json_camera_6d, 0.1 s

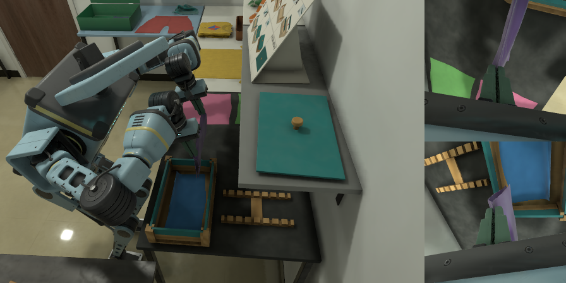R -63 36 960, 35 70 63, -93 20 30, 2. L -42 -117 1115, 36 69 63, -93 20 31, 2. Base. Camera 910, -3 -72 -70
{"right": {"position": [-0.063, 0.036, 0.960], "rotation": [-0.085, 0.690, -0.719, -0.931, 0.201, 0.303], "gripper": 0.002}, "left": {"position": [-0.042, -0.117, 1.115], "rotation": [-0.084, 0.698, -0.711, -0.930, 0.201, 0.308], "gripper": 0.002}, "base": [0.000, 0.000, 0.000]}

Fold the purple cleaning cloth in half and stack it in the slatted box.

{"right": {"position": [-0.058, 0.056, 0.937], "rotation": [-0.089, 0.690, -0.719, -0.934, 0.193, 0.301], "gripper": 0.001}, "left": {"position": [-0.038, -0.096, 1.092], "rotation": [-0.089, 0.700, -0.709, -0.930, 0.196, 0.310], "gripper": 0.001}, "base": [0.000, 0.000, 0.000]}
